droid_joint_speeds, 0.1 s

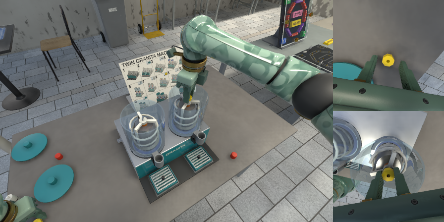R joints 86 16 -73 77 119 -124 -139, 550 -76 280, 0 0 -100, 87 -50 0, 23. L joints 8 89 -60 118 61 -48 104, 216 437 30, 0 0 -100, -69 73 0, 47. Torso joints 316. Base. Head 0 49. Camera 153 0 656, 66 0 -75, 0 -100 0

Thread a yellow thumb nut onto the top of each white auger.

[-0.02, 0.00, 0.00, 0.01, -0.06, 0.03, -0.01, 1.00, -0.01, -0.13, 0.00, -0.14, -0.02, 0.01, -0.06, 0.58, 0.000, 0.000, 0.000, 0.00, 0.00, 0.00]
